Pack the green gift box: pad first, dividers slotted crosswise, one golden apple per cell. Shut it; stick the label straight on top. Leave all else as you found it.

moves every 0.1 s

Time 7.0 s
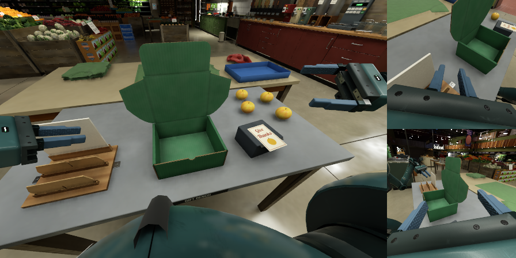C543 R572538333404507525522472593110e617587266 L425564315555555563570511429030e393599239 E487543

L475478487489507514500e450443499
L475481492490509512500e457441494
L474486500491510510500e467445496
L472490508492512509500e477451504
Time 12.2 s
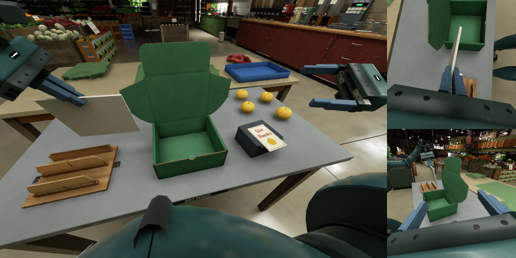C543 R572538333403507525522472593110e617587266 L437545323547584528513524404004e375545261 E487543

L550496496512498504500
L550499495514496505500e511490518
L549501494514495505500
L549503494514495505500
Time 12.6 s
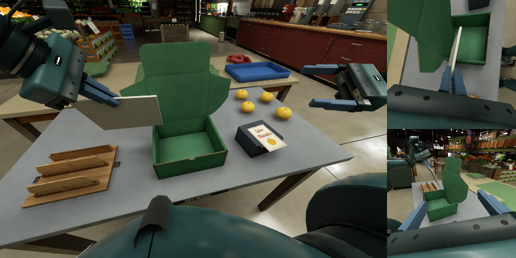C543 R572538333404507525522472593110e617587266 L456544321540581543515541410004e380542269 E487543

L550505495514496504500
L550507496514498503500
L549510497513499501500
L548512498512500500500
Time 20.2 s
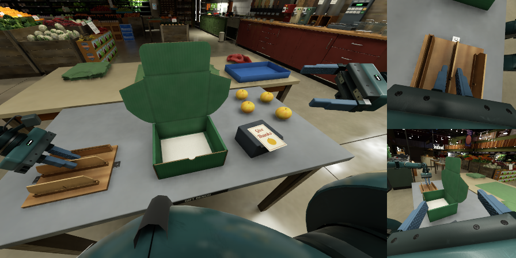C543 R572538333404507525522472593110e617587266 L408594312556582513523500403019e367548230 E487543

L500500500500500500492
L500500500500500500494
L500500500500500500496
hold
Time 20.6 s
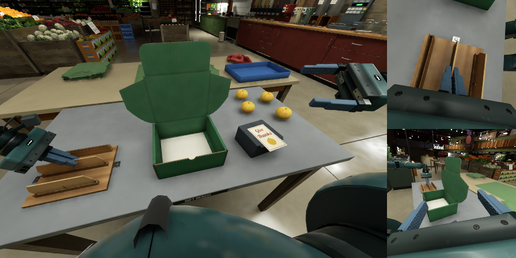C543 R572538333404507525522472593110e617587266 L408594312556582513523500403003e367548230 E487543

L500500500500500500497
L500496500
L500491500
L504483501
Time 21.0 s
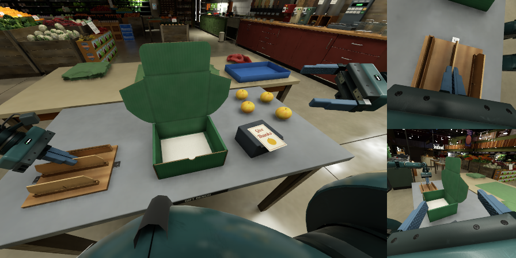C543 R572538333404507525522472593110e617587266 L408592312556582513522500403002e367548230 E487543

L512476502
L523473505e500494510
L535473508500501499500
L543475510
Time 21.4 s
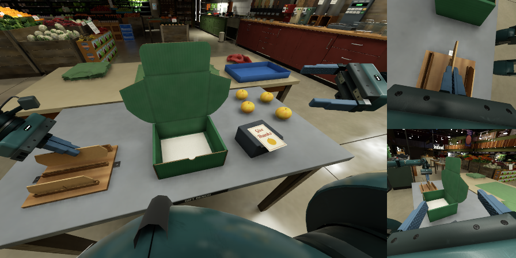C543 R572538333404507525522472593110e617587266 L418581314556582512522500402002e367546234 E487543

L546477510499501499500
L547479510
L548480510499500499500
L548483510
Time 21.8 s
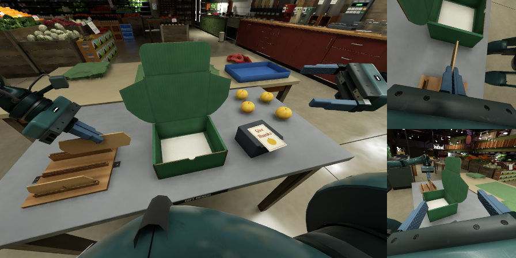C543 R572538333404507525522472593110e617587266 L438572318557581511521498402002e370546249 E487543

L549487509500501500500e514493537
L550490509e517492538
L551492509e520493538
L551495510501500500500
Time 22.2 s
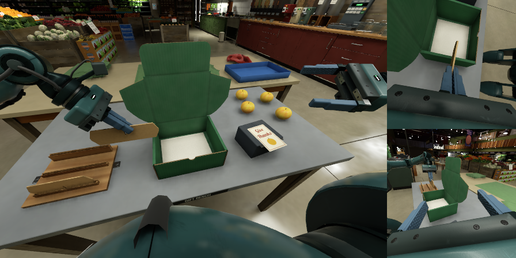C543 R572539333404507525522472593110e617588266 L460567322557582510520498402002e377544265 E487543

L551497511501500501500
L550501513
L550504515501499500500
L548506515
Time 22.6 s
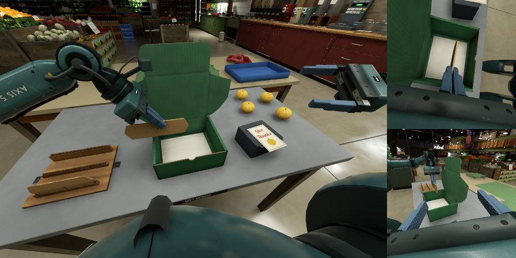C543 R572539333404507525522472593110e617588266 L482568327556582511521499402002e390542282 E487543

L546506514501499499500
L538505512
L526503509
L514502505501499500500
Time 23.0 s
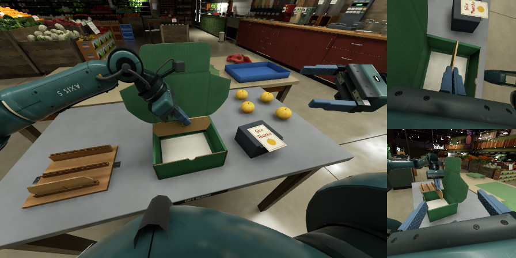C543 R572539333404507525522472593110e617588266 L499570332556582512521499402002e403542292 E487543

L506501502
hold
hold
L500504499
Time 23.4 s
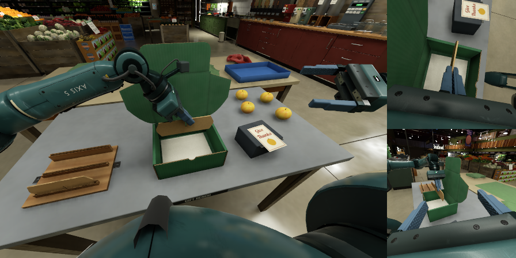C543 R572539333404507525522472593110e617588266 L501570333556582513522500403002e404542292 E487543

L500509499
L501517499e498504499
L501524499
L501529499
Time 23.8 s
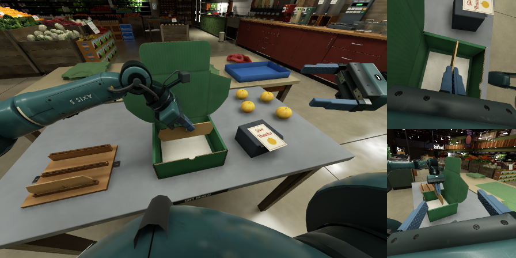C543 R572538333404507525522472593110e617587267 L501576332556582513522500402002e403543292 E487543

L500532500
L500532500
L500530500
L500524500
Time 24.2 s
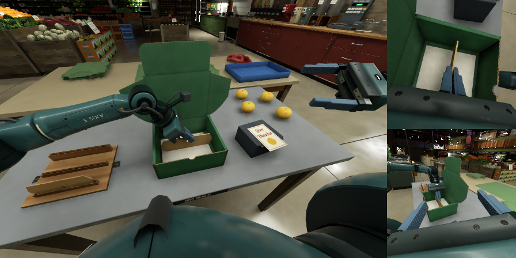C543 R572538333404507525522472593110e617587267 L501591332556582512522500402002e403550291 E487543

L499517500
L499510500
L500506500500500500510
L500504500500500500505
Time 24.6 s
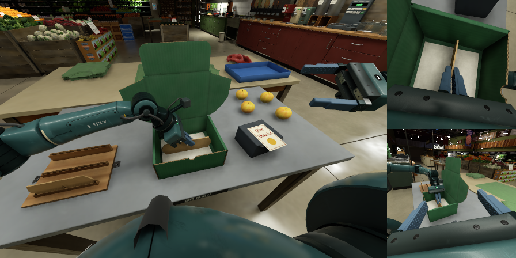C543 R572538333404507525522472593110e617587267 L501595332556582513522500402009e403553291 E487543

hold
hold
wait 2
L500499500500500500522
hold
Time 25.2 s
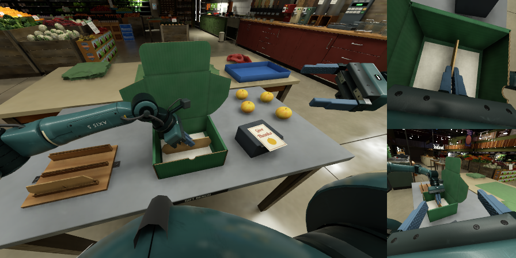C543 R572538333404507525522472593110e617587267 L501595332556582513522500402004e403553291 E487543

L500500500
hold
hold
hold
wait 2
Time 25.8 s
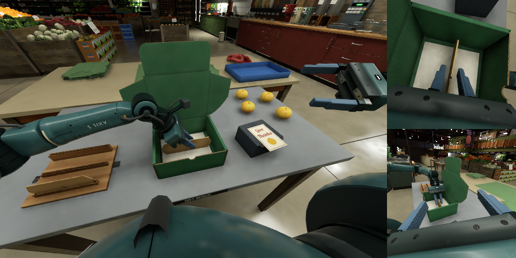C543 R572538333404507525522472593110e617587267 L501595332556582513522500402026e403553291 E487543

L500496500
L500492500
L500483500
L499475500
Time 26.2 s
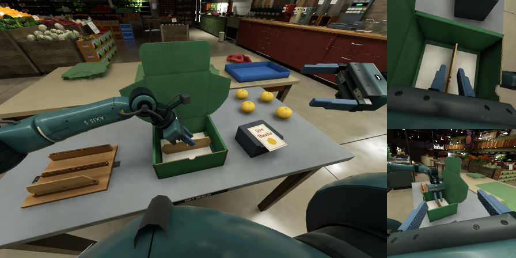C543 R572538333404507525522472593110e617587267 L501592332556582513522500403026e403552291 E487543

L495471498
L487472495500501500500
L475479490500501499500
L463488486500501498500
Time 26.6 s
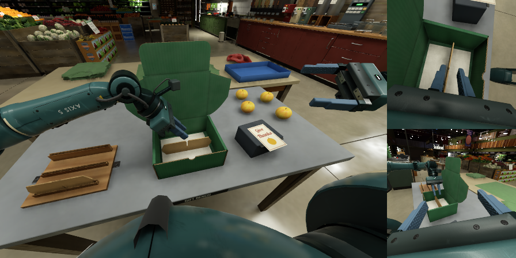C543 R572538333403507525522472593110e617587267 L495580330557582512521500402026e398547288 E487543

L456494483501502497500
L454497482501503498500
L453498482500502498500
L453498482500502498500e469500458
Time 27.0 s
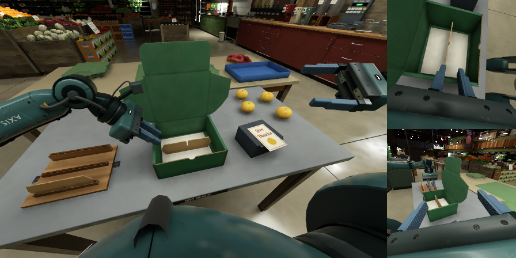C543 R572538333403507525522472593110e617587267 L472578321560579512519500402026e382549272 E487543

L452499482500502498500e472499455
L452499481499502499500
L452501480497502500500
L453501480496502502500
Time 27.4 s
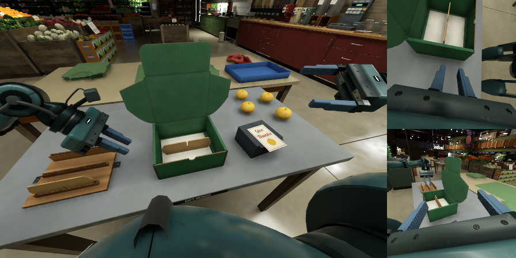C543 R572539333403507525522472593110e617588266 L451578313562578508516498401026e371549252 E487543

L452501481496501503500
L452502480495501503500
L452502479494501503500
L452502480495501503500
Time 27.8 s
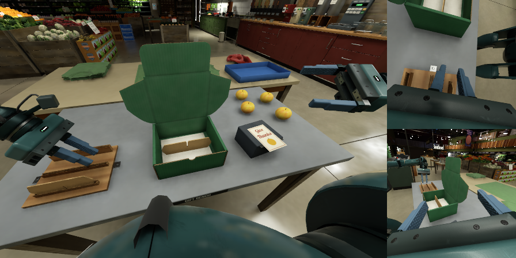C543 R572539333403507525522472593110e617588266 L430579304558581502515492401026e367547237 E487543

L452502481496501503500
L452502481498500502500
L452503482501498501500
L452503484504496501500
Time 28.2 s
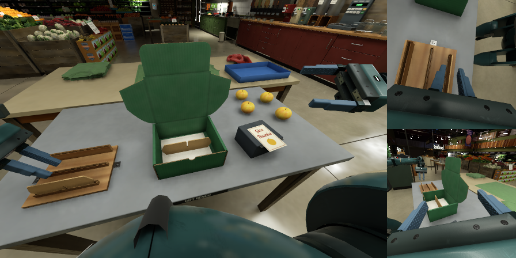C543 R572539333403507525522472593110e617588266 L409580296557582503517492402026e366544223 E487543

L454503485505496501500
L459502487506496500500
L470502491505497500500
L481502494503498500500
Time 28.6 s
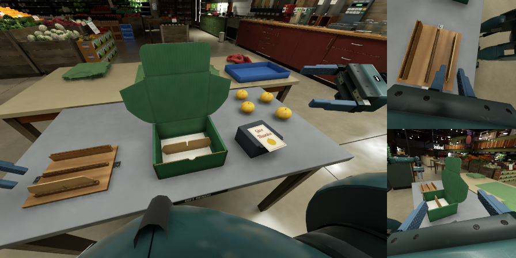C543 R572539333403507525522472593110e617588266 L394581292556582512522499402026e368540210 E487543

L491501497
hold
hold
hold
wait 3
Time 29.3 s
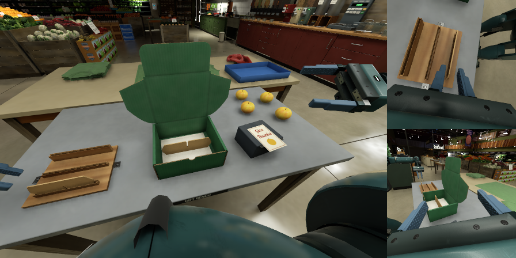C543 R572539333404507525522472593110e617588266 L392581291556582513522500403026e368540209 E487543

hold
L504505501
L507510502
L511517503
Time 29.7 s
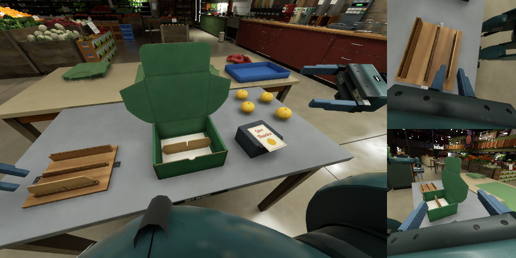C543 R572539333404507525522472593110e617588266 L394584292556582513522500403026e368540209 E487543

L514521503
L515522503
L513519503
L509514502
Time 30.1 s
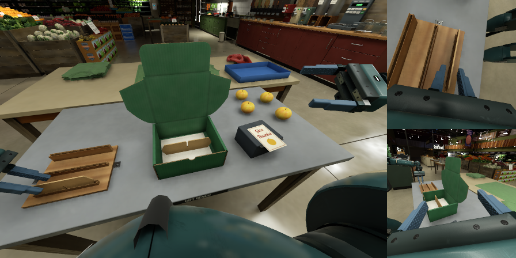C543 R572539333404507525522472593110e617588266 L400593293556582513522500402026e368541210 E487543

L505508501
L502504501
hold
hold
hold
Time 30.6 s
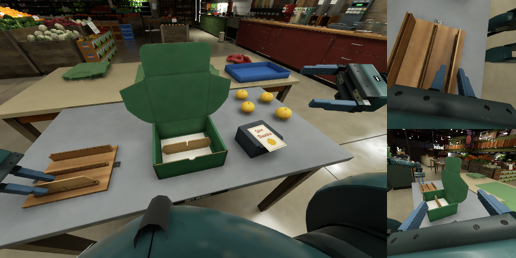C543 R572539333404507525522472593110e617588266 L401594293556582513522500403026e368541211 E487543

L500499500500500501492
hold
L500500500500500500492
L500500500500500499492
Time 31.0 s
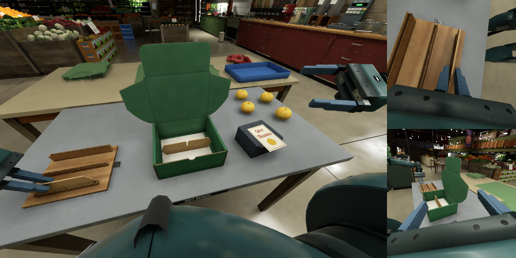C543 R572539333404507525522472593110e617588266 L401594293556582513522500403010e368541211 E487543

L500500500500500500495
L500500500500500500496
L500500500500500500497
hold
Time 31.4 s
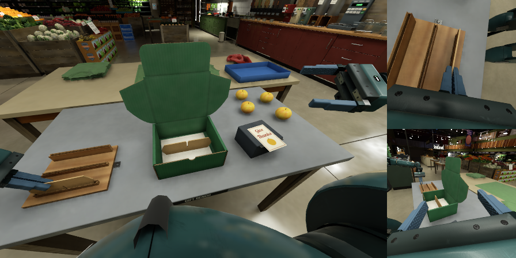C543 R572539333404507525522472593110e617588266 L401594293556582513522500403002e368541211 E487543

hold
L500500500500500500497
L500497500
L500491500
L503482502500498500500
L508474505500494500500
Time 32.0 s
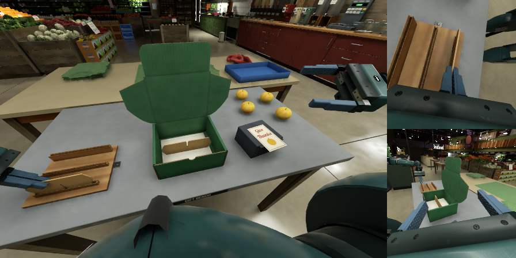C543 R572539333404507525522472593110e617588266 L401590293556582513523500403002e368541211 E487543

L514471510499490500500
L520473514498486501500
L525475517498483501500
L526476518499481500500
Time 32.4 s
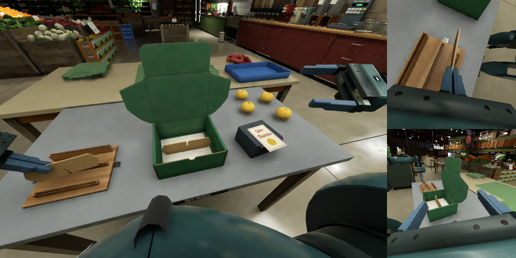C543 R572539333404507525522472593110e617588266 L408580298552583520539498408002e367541213 E487543

L526476519499481500500
L526476519498481500500
Re501500500 L527477518498481501500e498500529
L527478517498481501500
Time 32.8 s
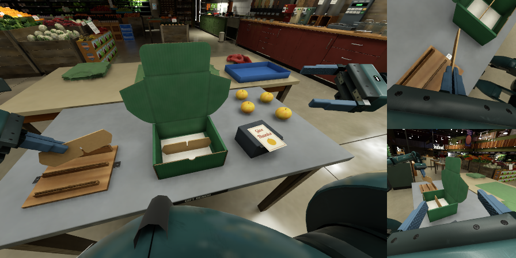C543 R572539333404507525522472593110e617587266 L421568307542584533566497425002e366542223 E487543

L530479515498481501500
L535483511497481502500
L541487506496481503500
L546490501495482503500e515484557
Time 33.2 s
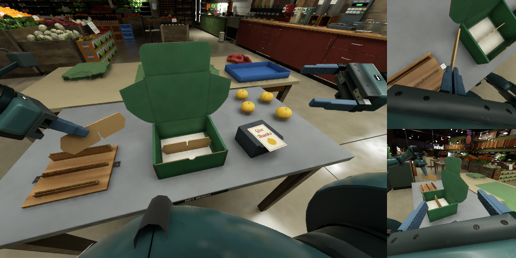C543 R572538333404507525522472593110e617587266 L436560312528587539584497446002e368539243 E487543

L548492499495482504500e522479561
L548492499495482504500e533473563
L549493499496482504500
L549494500496482503500
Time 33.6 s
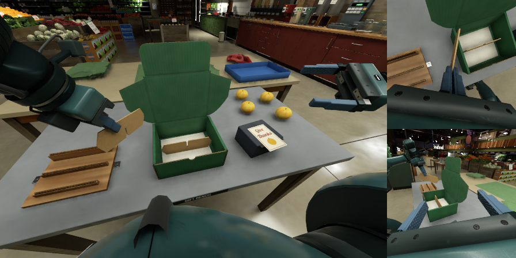C543 R572538333404507525522472593110e617587266 L457556311512592539596500470002e382528270 E487543

L548499504499483502500
L546508510503483501500
L545515515506483500500
L544520519509484499500
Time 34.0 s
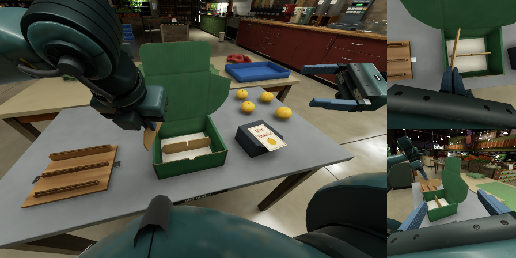C543 R572538333404507525522472593110e617587266 L475558314500591541600503493002e404520288 E487543

L542523520510485499500
L539523520510486498500
L533518517509488498500
L523513512506492499500
